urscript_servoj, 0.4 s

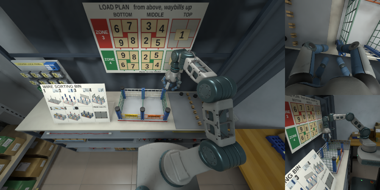R joints 75 -90 37 61 -2 82 -39, 561 -36 1017, 0 1 -100, 56 83 0, 42, tips 0 -30 157, 30 0 157, 0 31 157, -30 0 157. Torso joints 584. Base. Camera 17 165 1553, 65 2 -76, 2 -100 0
servoj([1.3111, -1.5657, 0.6469, 1.0660, -0.0432, 1.4307, -0.6759])
rq_move(189)
set_thumb([0.000, -0.030, 0.157])
set_index([0.030, 0.000, 0.157])
set_middle([0.000, 0.031, 0.157])
set_ring([-0.030, 0.000, 0.157])
set_torso([0.584])
set_base([0.000, 0.000, 0.0000])

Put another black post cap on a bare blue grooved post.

servoj([1.3770, -1.4352, 0.7400, 0.9843, -0.0155, 1.4127, -0.9330])
set_middle([0.000, 0.030, 0.157])
set_torso([0.587])
set_base([0.000, 0.000, -0.0004])
